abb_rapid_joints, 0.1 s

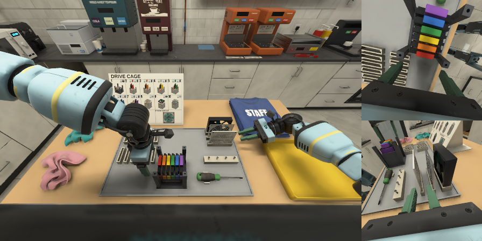R joints 60 52 -59 63 -45 77 -100, 496 -303 84, 1 89 -45, 100 -1 1, 25. L joints 126 27 -127 125 -84 57 -1, 338 119 146, -1 -1 -100, -100 0 1, 93. Torso joints 501. Base. Head 0 46. Camera 116 0 587, 69 0 -72, 0 -100 0
T_ROB_R: MoveAbsJ [59.8,51.8,-59.3,63.1,-44.7,76.7,-100.3], vmax, fine, tool0;
T_ROB_R: g_MoveTo 25.4;
T_ROB_L: MoveAbsJ [126.5,26.8,-126.7,124.9,-83.8,57.3,-0.9], vmax, fine, tool0;
T_ROB_L: g_MoveTo 93.1;
Set_torso [500.7];
Set_base [0.0,0.0,0.0];
Set_head [0.1,46.0];

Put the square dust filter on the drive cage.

T_ROB_R: MoveAbsJ [59.5,51.8,-59.3,63.4,-44.8,76.3,-100.3], vmax, fine, tool0;
T_ROB_L: MoveAbsJ [126.5,26.5,-126.6,124.9,-84.1,57.3,-0.5], vmax, fine, tool0;
Set_head [0.2,46.0];
